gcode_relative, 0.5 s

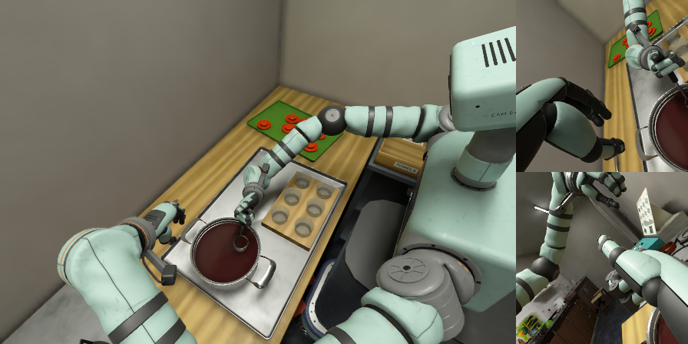R 407 222 219, -88 45 14, 47 88 11, 0, tips 54 80 67, 19 38 47, 4 38 45. L 521 358 308, 11 -14 -98, -37 91 -17, 27, tips 12 -19 105, 17 -58 105, 4 -59 105. Base. Camera 238 466 772, 36 -54 -76, -84 -54 -2

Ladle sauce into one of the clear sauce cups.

T1 G91 G1 X0.0 Y0.0 Z33.4
T2 G91 G1 X0.0 Y0.0 Z0.0 A0.0 B0.0 C0.0 S26.2
